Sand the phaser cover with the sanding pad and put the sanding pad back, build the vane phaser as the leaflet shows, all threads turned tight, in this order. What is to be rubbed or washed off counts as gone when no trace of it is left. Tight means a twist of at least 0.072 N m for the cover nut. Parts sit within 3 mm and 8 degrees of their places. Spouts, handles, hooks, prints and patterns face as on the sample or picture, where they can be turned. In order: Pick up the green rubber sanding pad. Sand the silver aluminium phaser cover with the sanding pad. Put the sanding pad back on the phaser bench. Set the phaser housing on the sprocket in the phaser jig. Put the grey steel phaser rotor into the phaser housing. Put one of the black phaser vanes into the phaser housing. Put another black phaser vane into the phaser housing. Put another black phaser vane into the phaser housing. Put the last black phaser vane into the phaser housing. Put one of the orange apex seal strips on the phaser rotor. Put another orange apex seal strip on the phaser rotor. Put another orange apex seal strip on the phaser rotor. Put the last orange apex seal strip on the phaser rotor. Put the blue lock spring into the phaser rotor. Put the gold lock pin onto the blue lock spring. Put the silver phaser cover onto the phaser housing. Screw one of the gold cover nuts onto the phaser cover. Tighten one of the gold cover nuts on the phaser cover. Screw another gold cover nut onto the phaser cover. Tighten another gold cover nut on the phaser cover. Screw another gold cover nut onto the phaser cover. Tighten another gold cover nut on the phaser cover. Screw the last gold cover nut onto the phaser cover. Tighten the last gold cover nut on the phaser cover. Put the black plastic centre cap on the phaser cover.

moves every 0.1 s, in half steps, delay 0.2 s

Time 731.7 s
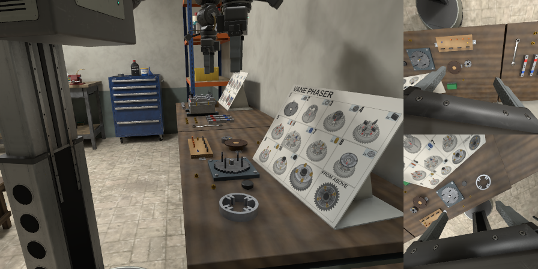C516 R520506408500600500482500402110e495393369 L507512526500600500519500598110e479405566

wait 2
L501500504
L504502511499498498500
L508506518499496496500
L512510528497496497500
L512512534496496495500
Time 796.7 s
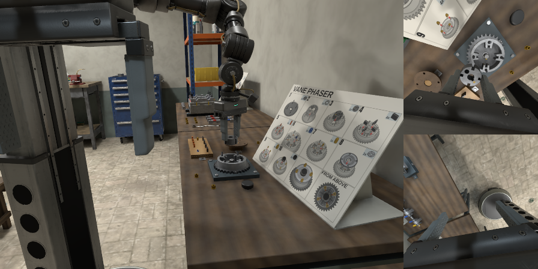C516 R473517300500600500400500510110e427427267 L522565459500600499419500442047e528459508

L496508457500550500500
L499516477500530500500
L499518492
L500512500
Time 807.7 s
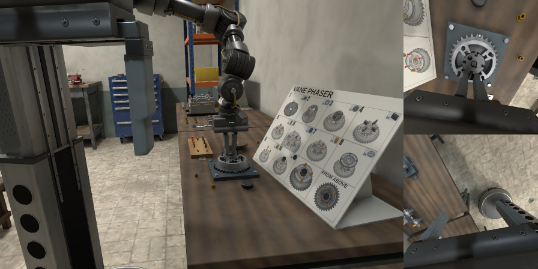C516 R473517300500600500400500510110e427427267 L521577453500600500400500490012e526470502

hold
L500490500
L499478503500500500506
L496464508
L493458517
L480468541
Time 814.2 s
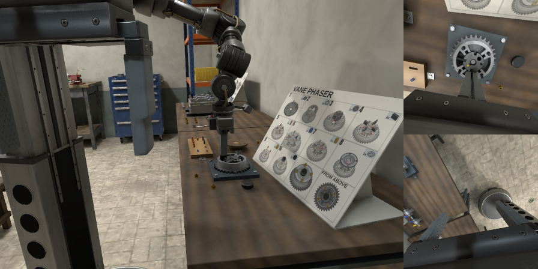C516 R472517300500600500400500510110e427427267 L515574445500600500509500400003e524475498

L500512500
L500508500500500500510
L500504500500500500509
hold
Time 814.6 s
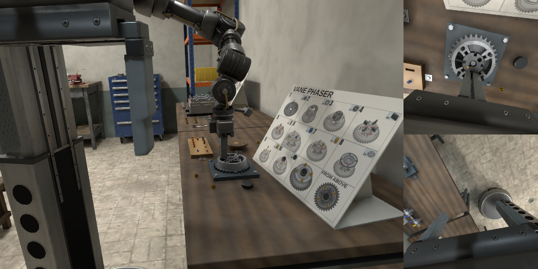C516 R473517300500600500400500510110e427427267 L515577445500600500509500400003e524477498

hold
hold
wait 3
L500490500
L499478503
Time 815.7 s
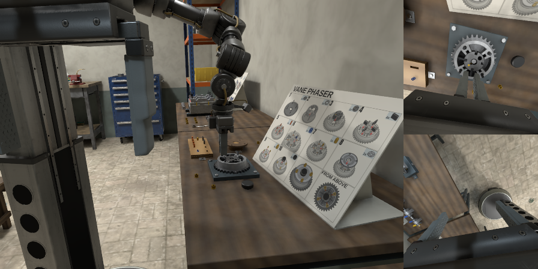C516 R473517300500600500400500510110e427427267 L514572446500600500511500401012e524475499

L477494588500438500500
L475498599498430501500
L473500606498426501500
L473502606500426500500e456492606
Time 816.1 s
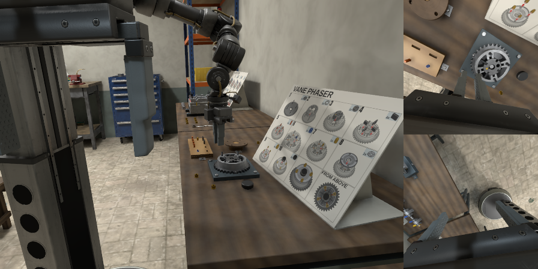C516 R473517300500600500400500510110e427427267 L511568460500600500544500410018e523473511

L474502604501426502500
L474500602501424502500
L474500604500424500500
L474502604500426500500
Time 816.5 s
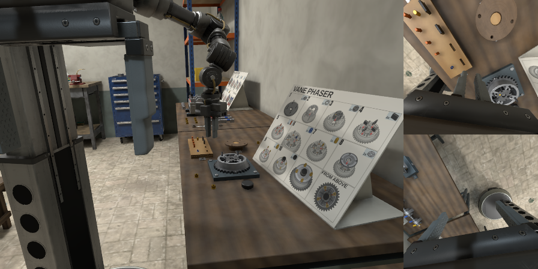C516 R473517300500600500400500510110e427427267 L506569481500600499583500445018e514472534

L474506598500432500500
L479510586500440500500
L485524562500456500500
L490536539500470500500
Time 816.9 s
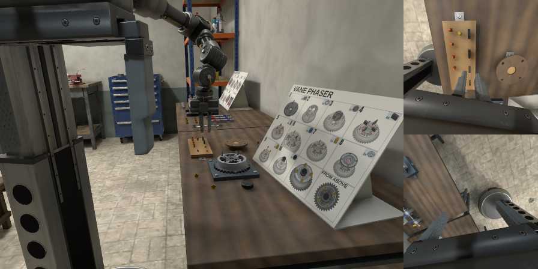C516 R472517300500600500400500510110e427427267 L501569502500600499600500492018e499469554

L493536517500486500500
L498528507
L501516502
L500506500500500500500
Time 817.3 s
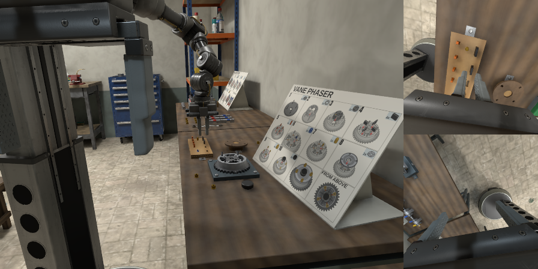C516 R473517300500600500400500510110e427427267 L499576509500600499599500511018e491469560

hold
hold
L502508499e510500492
L504516499501500502500e511506490
L504522499e507512489
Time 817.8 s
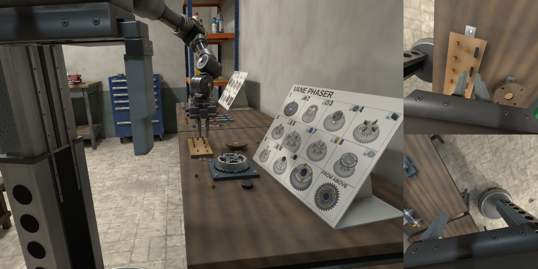C516 R472517300500600500400500510110e427427267 L499577509500600500599500511018e491470560

L501522497
hold
L498504501
hold
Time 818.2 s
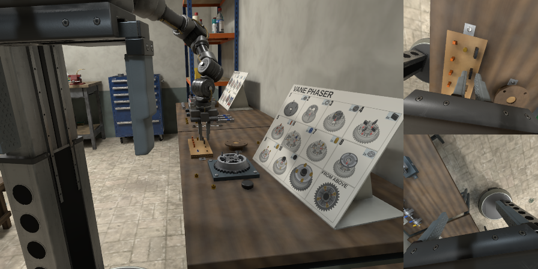C516 R473517300500600500400500510110e427427267 L499581509499600500599501511018e493472558

L501500502500500500481
hold
L500500500
hold
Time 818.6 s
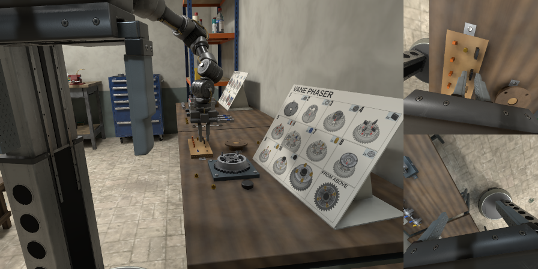C516 R472517300500600500400500510110e427427267 L499582509499600500599501511016e493472558

hold
hold
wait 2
L500490500
L501476497
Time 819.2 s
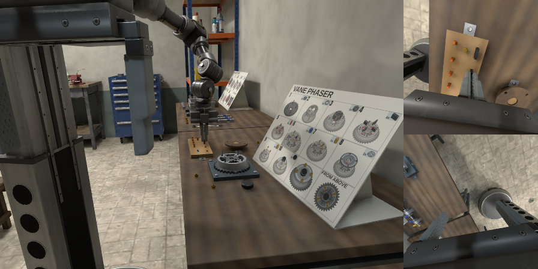C516 R473517300500600500400500510110e427427267 L499582509499600500599501511003e493472558

L505456490
L508442474
L517442445
L527452419
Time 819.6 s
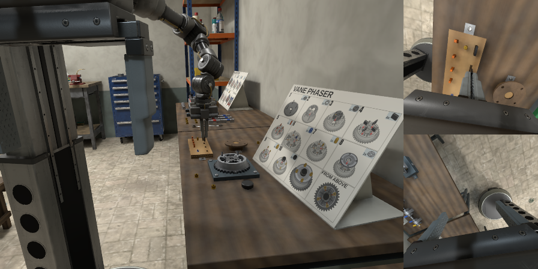C516 R473517300500600500400500510110e427427267 L500575508500600500599500511003e493470558

L535468399e582508413
L536482390e583512398
L538492388
L536498390
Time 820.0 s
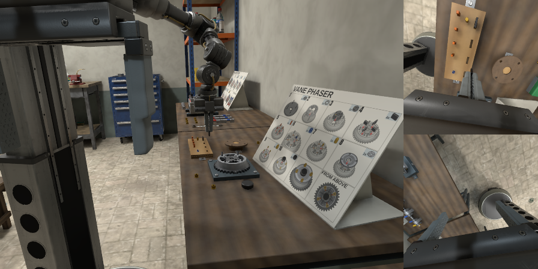C516 R472517300500600500400500510110e427427267 L505567491500600500599500511003e504469549

L536500388
L536500388
L536500390
L536500390e539492385
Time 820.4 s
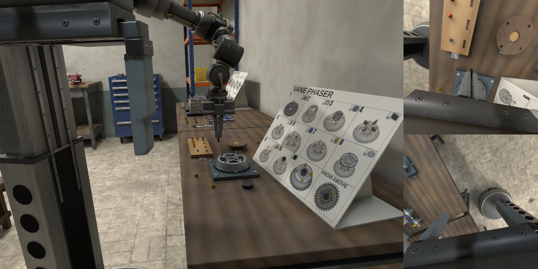C516 R472517300500600500400500510110e427427267 L513566468499600500599501511003e517473527

L534498395e535480387
L530500409e524484403
L522512433
L514526459
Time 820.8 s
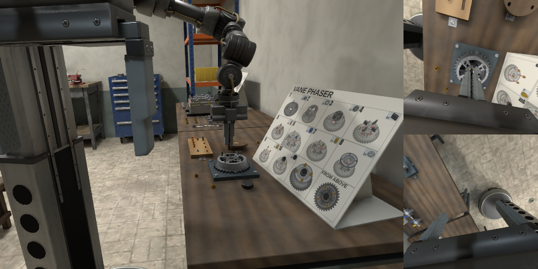C516 R473517300500600500400500510110e427427267 L520566447499600500599501511003e525472504

L506530481
L502526495
L500514500
hold
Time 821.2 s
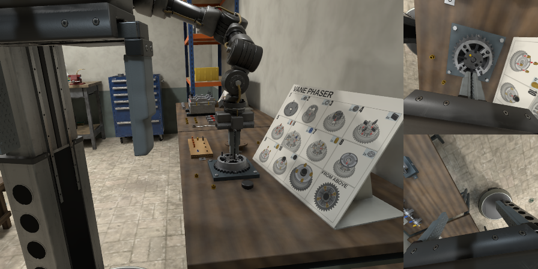C516 R473517300500600500400500510110e427428267 L522571439499600500599501511003e525474493

hold
hold
L499502503501500497500
L499504504
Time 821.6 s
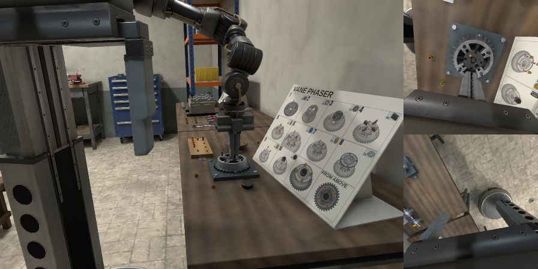C516 R473517300500600500400500510110e427428267 L522572439499600500599501511003e525475493

L499506503
L501508502
L500510500
L500512500
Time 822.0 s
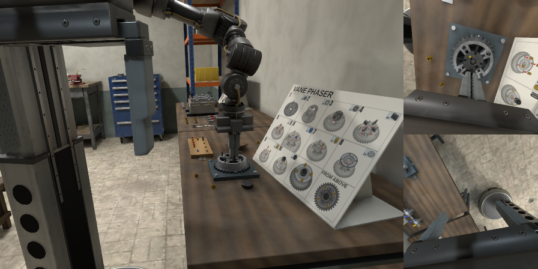C516 R473517300500600500400500510110e427428267 L522573439500600500599499511003e525476493

L498512501
L500510500
L501510502
L500510500500500500510
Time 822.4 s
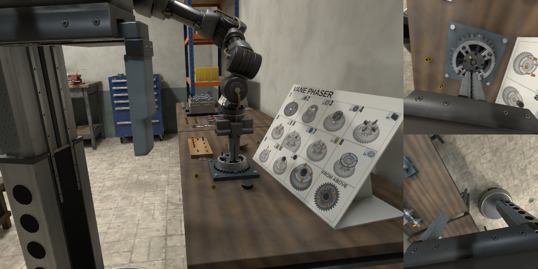C516 R473517300500600500400500510110e427428267 L522575439500600500599500511003e524477493

L498506501500500500509
hold
hold
hold
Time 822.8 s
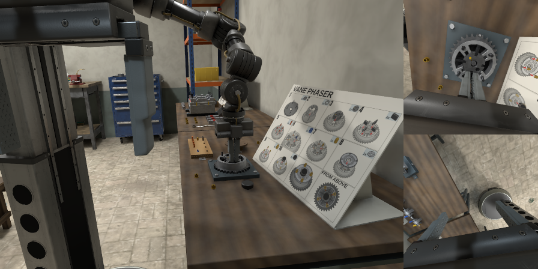C516 R473517300500600500400500510110e427428267 L522577439500600500599500511011e524478492

hold
L500490500
L501478502500500500506
L499464509
L496458518
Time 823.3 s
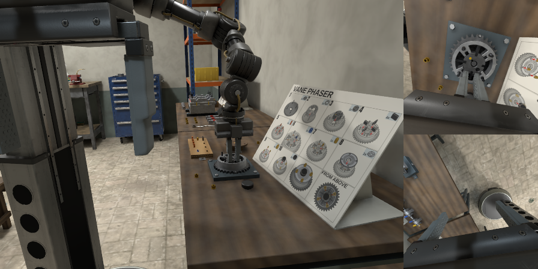C516 R473517300500600500400500510110e427428267 L522576439500600500599500511012e524478493

L486466545
L477482574
L470494599
L468500610e479488605
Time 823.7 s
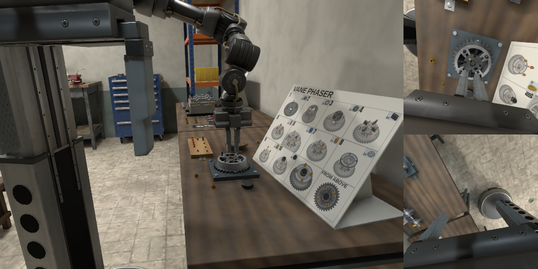C516 R473517300500600500400500510110e427428267 L521569443501600500599499511019e525474498

L465500615
L467500613
L467500613
L465500613
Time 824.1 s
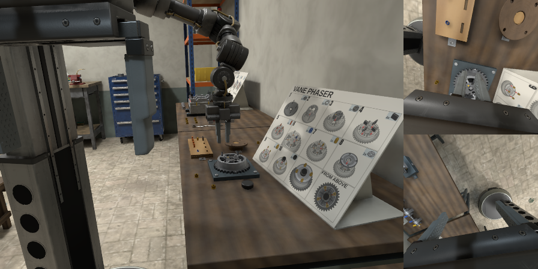C516 R473517300500600500400500510110e427428267 L515568465501600500599499511018e521472519

L464500616
L465500615e430474604
L465500613e424468600
L466502611499502503500
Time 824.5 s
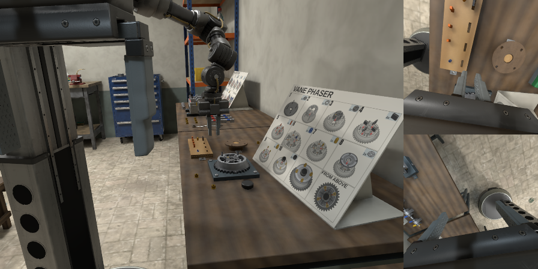C516 R473517300500600500400500510110e427428267 L508568488500600500599500511018e510469542

L467504607
L473508594500500500500
L478524573
L486536547
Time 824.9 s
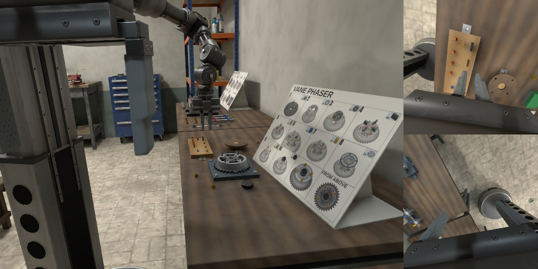C516 R473517300500600500400500510110e427427267 L501569510499600500599501510018e494463560

L493538522
L499530509
L501516502
hold
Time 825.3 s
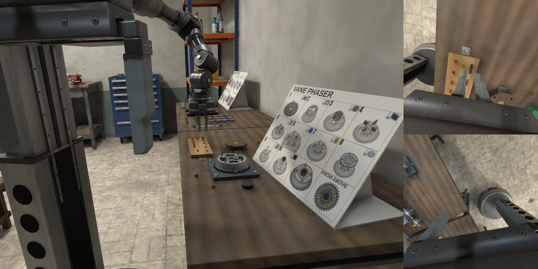C516 R472517300500600500400500510110e427427267 L498575521500600500599500511018e486463566

hold
L499510498
L501520497
L501524497
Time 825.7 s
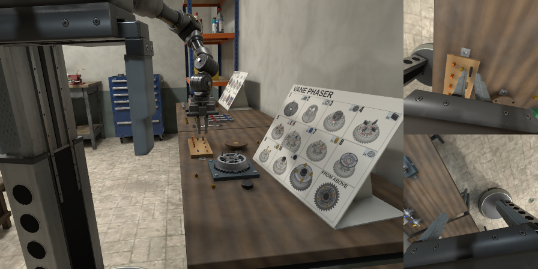C516 R473517300500600500400500510110e427427267 L498577522500600500599500511018e486464566

L500522500
L500514500
hold
L498504501500500500481
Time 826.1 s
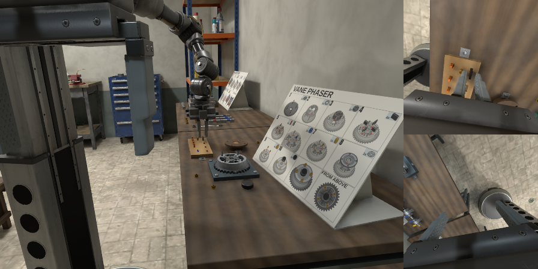C516 R473517300500600500400500510110e427427267 L498581521500600500599500511018e487466564

hold
L500504500
hold
hold
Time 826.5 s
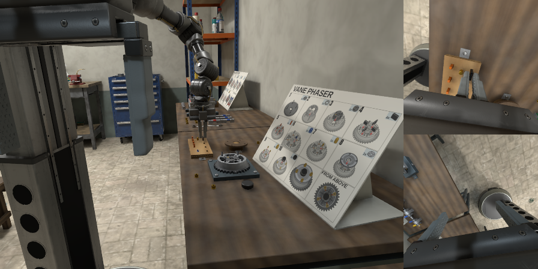C516 R472517300500600500400500510110e427427267 L498582522500600500599500511004e487467564

hold
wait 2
L500490500
L500478500
L502458495500502500500
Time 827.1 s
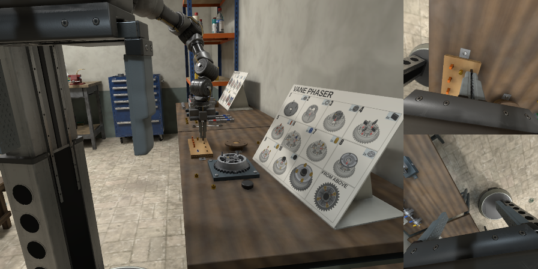C516 R472517300500600500400500510110e427427267 L498582522500600500599500511003e487467564

L506442487500508500500e503470508
L515440463500522500500e523474494
L524448439500538500500e547488471
L536466414500552500500e574504443
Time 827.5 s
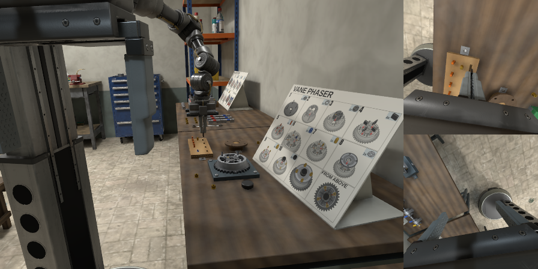C516 R473517300500600500400500510110e427427267 L499574520500600500600500509003e486463566

L542484401500560500500
L545494390500564500500
L545498392500564500500
L545498390500566500500
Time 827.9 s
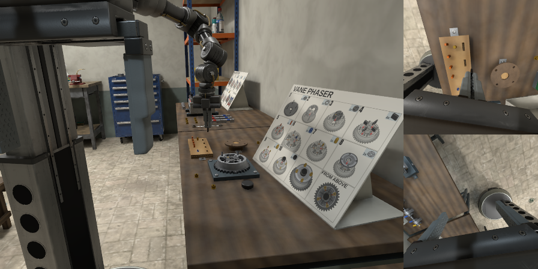C516 R472517300500600500400500510110e427427267 L505566505500600500597500476003e499462556

L544500394500564500500
L543500392500564500500
L543500392500564500500e557502388
L543498392499564498500e550494388
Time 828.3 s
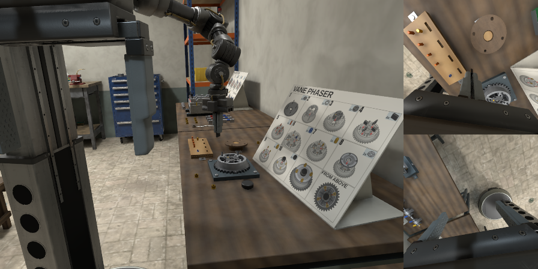C516 R473517300500600500400500510110e427427267 L514566483500600500576500435003e514466536

L544500394499564498500
L541500404500558500500
L533502417500550500500
L524512441499538498500
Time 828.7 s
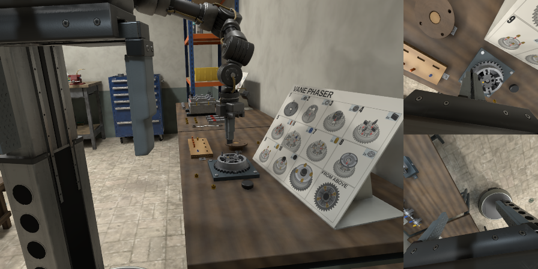C516 R473517300500600500400500510110e427428267 L523566461500600500540500408003e525466514

L516524461499524498500
L509528482500512500500
L502524495
L499516503
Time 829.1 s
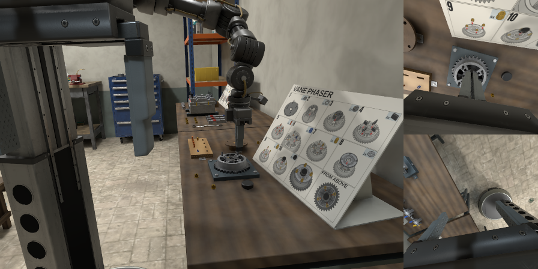C516 R473517300500600500400500510110e427428267 L528569447500600500512500401003e527467499

hold
hold
hold
L500500500
